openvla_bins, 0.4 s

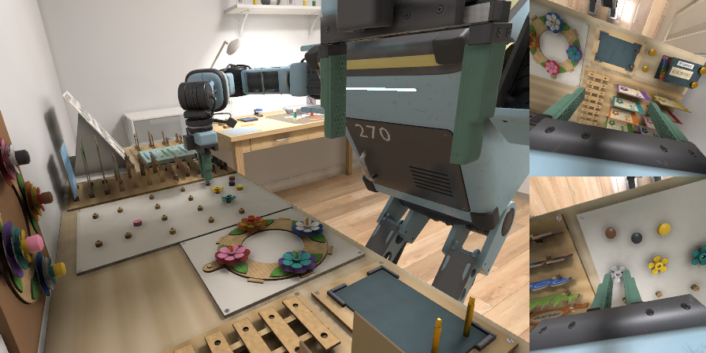R -158 -5 863, 7 94 33, 49 25 -84, 20. L 101 -36 260, 7 94 33, 55 24 -80, 110. Base. Camera 298, -7 -94 -33

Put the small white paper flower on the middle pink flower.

128 133 130 128 128 128 45 128 128 128 128 128 128 255 128 128 128
